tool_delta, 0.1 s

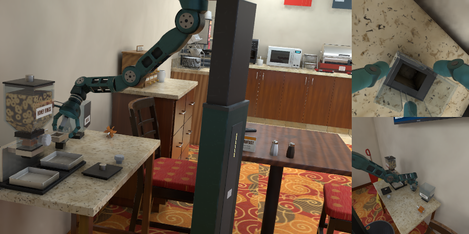R -484 511 1720, -34 94 0, 0 0 100, 64, tips 0 -39 152, 36 21 152, -36 21 152. Base. Camera 585, 2 22 97, 100 -8 0

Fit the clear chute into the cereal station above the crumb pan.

R501500498500500500481t500516495i478487493m523487492
